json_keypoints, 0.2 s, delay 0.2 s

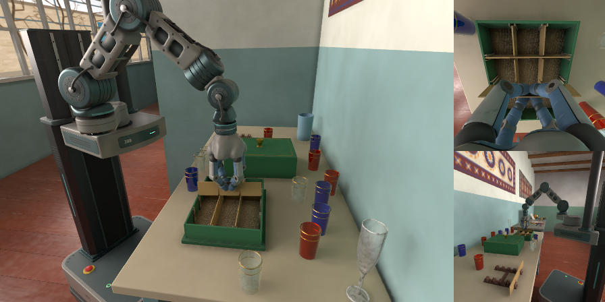R 572 24 107, 3 1 -100, 94 -34 3, 3, tips 0 -11 157, 11 0 157, 0 12 157, -12 0 157. Base. Camera 933 -508 481, -52 76 -39, 83 56 -2
{"arm": {"points": [568.4, 23.3, 227.0, 561.4, 28.2, 106.8, 583.5, 20.3, 107.4], "thumb": [0.0, -10.7, 157.1], "index": [11.4, 0.0, 156.8], "middle": [0.0, 11.8, 157.0], "ring": [-12.3, 0.0, 157.1]}, "base": [0.0, 0.0, 0.000]}

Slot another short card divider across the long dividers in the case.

{"arm": {"points": [565.9, 24.2, 215.1, 561.6, 27.5, 94.8, 580.4, 20.6, 95.6], "thumb": [1.0, 2.3, 150.0], "index": [-2.7, -1.0, 148.8], "middle": [3.0, -7.2, 145.9], "ring": [2.7, -1.0, 148.2]}}
